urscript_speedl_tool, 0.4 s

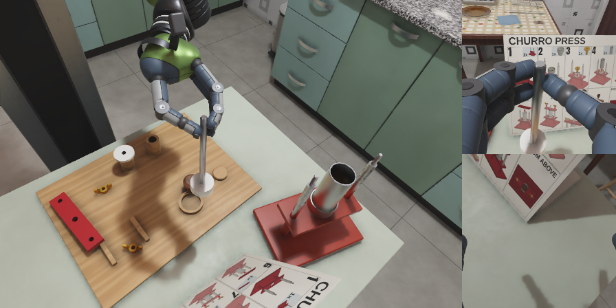R -302 468 -40, 62 77 -15, 3 -22 -98, 126, tips 0 -75 146, 12 74 147, -12 74 147. L -16 317 281, 46 27 -85, -88 0 -48, 4, tips 0 11 145, 12 -10 147, -12 -11 147. Base. Camera 677, 6 80 59, 100 -8 0

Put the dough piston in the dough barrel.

speedl(in_tool([0.000, 0.000, 0.000, 0.00, 0.00, 0.00]), a=5) # right
rq_move(0) # right
set_thumb([0.000, 0.000, 0.000]) # right
set_index([0.000, 0.000, 0.000]) # right
set_middle([0.000, 0.000, 0.000]) # right
speedl(in_tool([0.160, -0.150, 0.093, -0.03, -0.01, 0.01]), a=5) # left
rq_move(255) # left
set_thumb([0.000, 0.000, 0.000]) # left
set_index([0.000, 0.000, 0.000]) # left
set_middle([0.000, 0.000, 0.000]) # left
set_base([0.000, 0.000, 0.000])
